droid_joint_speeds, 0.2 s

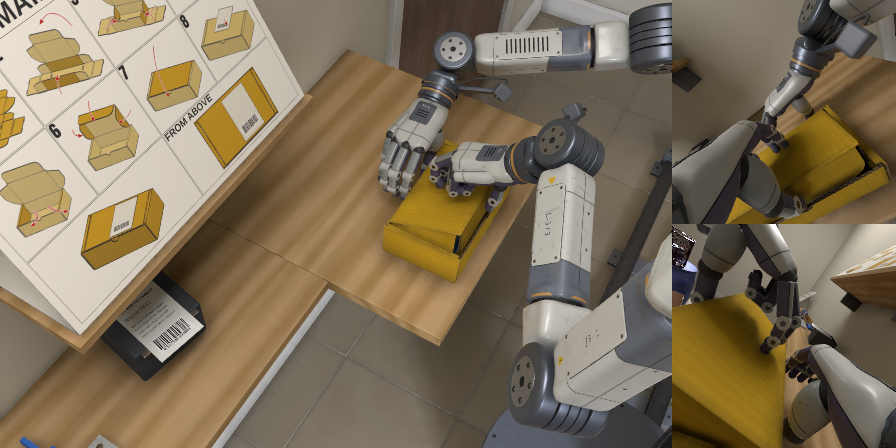R joints 29 24 -42 68 98 -65 -81, 498 -63 860, -8 38 -92, 6 93 37, 66, tips 15 6 124, 21 87 125, 4 87 125, -12 88 121, -26 86 110. L joints 13 7 -65 108 -26 -88 64, 402 -53 909, 14 0 -99, -99 -2 -14, 68, tips 15 -4 125, 24 -86 125, 6 -88 124, -10 -41 60, -21 -40 55. Torso joints 843. Base. Camera 176 699 1809, 32 -52 -79, -85 -53 0

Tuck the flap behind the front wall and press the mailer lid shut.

[0.00, 0.00, 0.00, 0.00, 0.00, 0.00, 0.00, 0.31, 0.002, 0.001, 0.005, 0.000, 0.000, 0.000, 0.000, 0.000, 0.000, 0.000, 0.000, 0.000, 0.000, 0.000, 0.000, 0.02, -0.05, 0.11, 0.00, 0.24, -0.10, -0.12, 0.44, 0.000, 0.000, 0.000, 0.000, 0.000, 0.000, 0.000, 0.000, 0.000, 0.000, -0.005, -0.003, 0.000, 0.000, 0.000, 0.000, 0.000, 0.000, 0.00]
